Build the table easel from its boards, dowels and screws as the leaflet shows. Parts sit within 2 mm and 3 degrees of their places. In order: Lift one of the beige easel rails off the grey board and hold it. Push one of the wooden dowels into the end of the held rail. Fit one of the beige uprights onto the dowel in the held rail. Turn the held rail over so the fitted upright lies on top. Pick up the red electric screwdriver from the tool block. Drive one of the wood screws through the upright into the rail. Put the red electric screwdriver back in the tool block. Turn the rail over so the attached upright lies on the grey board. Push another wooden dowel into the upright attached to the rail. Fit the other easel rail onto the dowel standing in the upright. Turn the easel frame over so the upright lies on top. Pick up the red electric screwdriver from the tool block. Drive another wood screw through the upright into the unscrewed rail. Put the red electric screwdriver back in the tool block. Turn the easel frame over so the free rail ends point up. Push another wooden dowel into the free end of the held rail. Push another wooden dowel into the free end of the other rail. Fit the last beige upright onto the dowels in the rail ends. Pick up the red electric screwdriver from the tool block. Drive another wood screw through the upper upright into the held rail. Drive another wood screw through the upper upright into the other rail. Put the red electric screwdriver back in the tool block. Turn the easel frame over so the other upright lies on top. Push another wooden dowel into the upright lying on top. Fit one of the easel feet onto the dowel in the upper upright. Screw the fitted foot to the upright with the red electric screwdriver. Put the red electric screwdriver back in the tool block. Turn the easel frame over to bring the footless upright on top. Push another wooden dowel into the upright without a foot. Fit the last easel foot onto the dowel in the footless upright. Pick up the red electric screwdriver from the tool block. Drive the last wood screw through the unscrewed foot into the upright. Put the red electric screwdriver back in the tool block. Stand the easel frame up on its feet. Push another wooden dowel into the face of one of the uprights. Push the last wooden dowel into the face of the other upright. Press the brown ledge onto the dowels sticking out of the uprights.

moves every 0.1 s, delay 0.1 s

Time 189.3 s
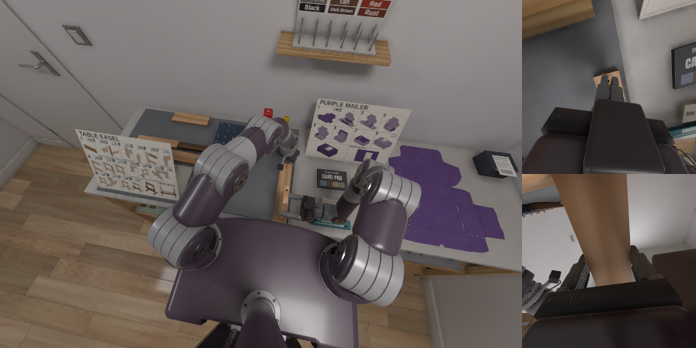C563 R519696319401498517483501401070e581630316 L533715380513597520583500444006e500604333 E510562

hold
hold
hold
L498499500
hold
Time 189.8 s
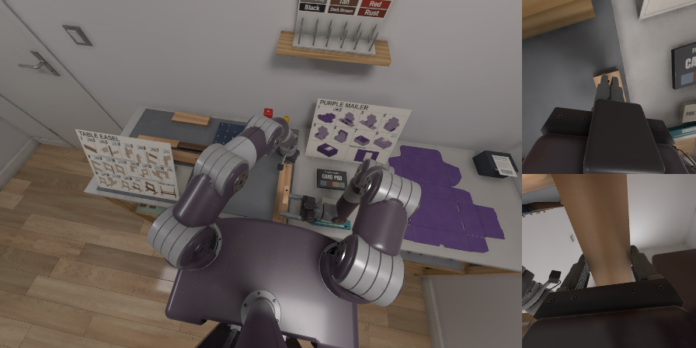C563 R519696319401498517483501401070e581630316 L533715380513597520583500444006e500604333 E510562

L499499499
hold
hold
hold
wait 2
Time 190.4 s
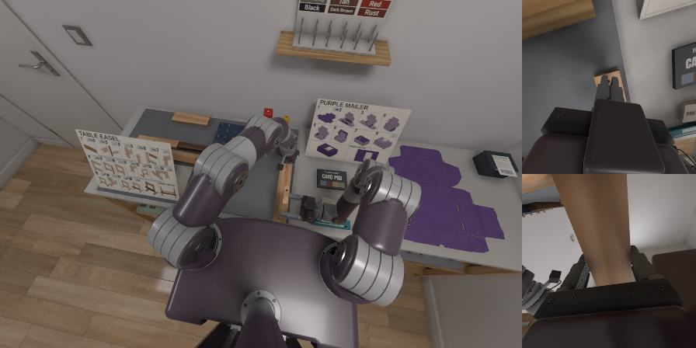C563 R520696318401498517483501401070e581630316 L532715381513597520583500444006e500604333 E510562

hold
hold
L499502499
L500506498
L500509498
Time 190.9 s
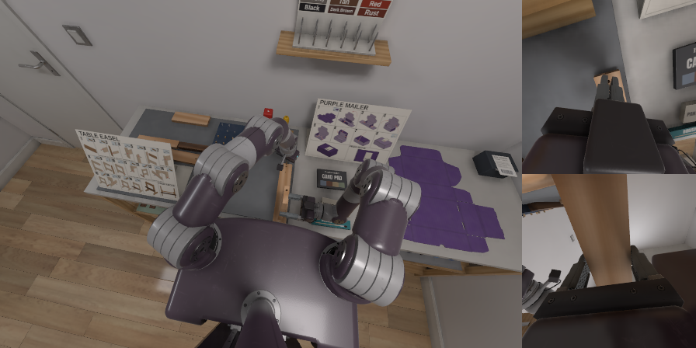C563 R520696318401498517483501401070e581630316 L532716380513597520583500444006e500605333 E510562

L500510498500499499500
L500507498
L499505498
L499504499
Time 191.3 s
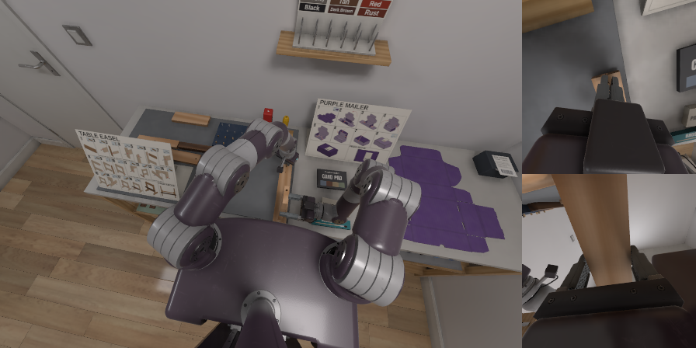C563 R519696318401498517483501401070e581630316 L532720380514597520583499444006e500608333 E510562

L499504500
L500503500
L500502499
L499502499
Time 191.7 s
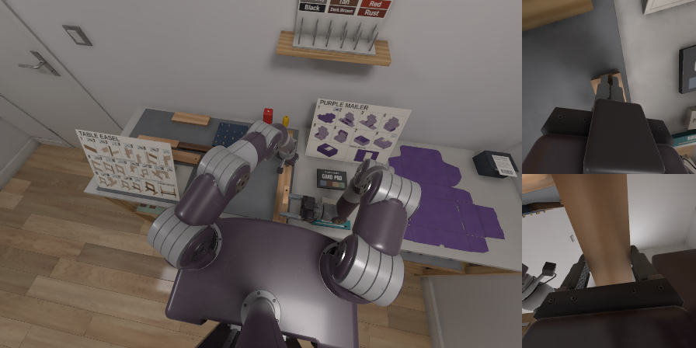C563 R519696319401498517483501401070e581630316 L533721380514597520583500444006e500610333 E510562

hold
hold
L499504498
L499506498
